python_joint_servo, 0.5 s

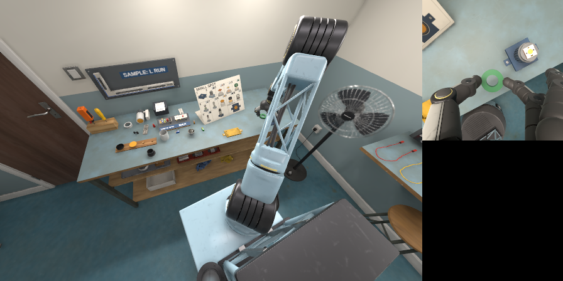R joints 50 39 2 102 4 22 77, 574 -554 121, 24 -19 -95, -63 -78 0, 44, tips 0 -36 176, 30 112 166, 0 32 178, -30 112 167. Torso joints 563. Base. Camera 8 170 857, 55 -27 -79, -43 -90 0
arm.servo_j([0.868, 0.678, 0.039, 1.780, 0.064, 0.377, 1.352])
arm.gripper.move(0.044)
arm.move_thumb(0.000, -0.036, 0.176)
arm.move_index(0.030, 0.112, 0.166)
arm.move_middle(0.000, 0.032, 0.178)
arm.move_ring(-0.030, 0.112, 0.167)
torso.move(0.563)
base.move(0.000, 0.000, 0.000)

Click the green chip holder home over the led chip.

arm.servo_j([0.937, 0.800, -0.002, 1.560, 0.102, 0.463, 1.340])
arm.gripper.move(0.029)
arm.move_thumb(0.000, -0.033, 0.175)
arm.move_middle(0.000, 0.028, 0.177)
